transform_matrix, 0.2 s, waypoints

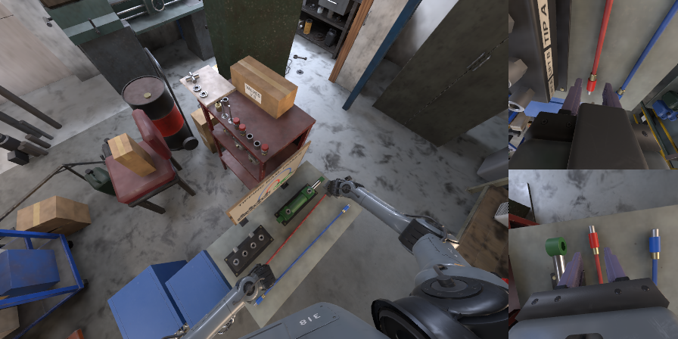R 373 -549 73, 17 -35 -92, -90 -43 0, 40. L 103 2 71, -7 14 -99, -90 -44 0, 40. Base. Camera 218 -20 1028, 40 -14 -90, -33 -95 0
right matrix: 0.399 -0.901 0.169 0.373 -0.830 -0.433 -0.352 -0.549 0.390 0.000 -0.921 0.073; gripper: 0.040
left matrix: 0.432 -0.899 -0.071 0.103 -0.888 -0.438 0.138 0.002 -0.155 0.003 -0.988 0.071; gripper: 0.040
base: 0.000 0.000 0.000

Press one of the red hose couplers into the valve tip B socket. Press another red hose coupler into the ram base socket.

right matrix: 0.397 -0.902 0.169 0.373 -0.831 -0.432 -0.352 -0.548 0.390 0.000 -0.921 0.073
left matrix: 0.432 -0.899 -0.071 0.103 -0.889 -0.437 0.136 0.003 -0.154 0.004 -0.988 0.071
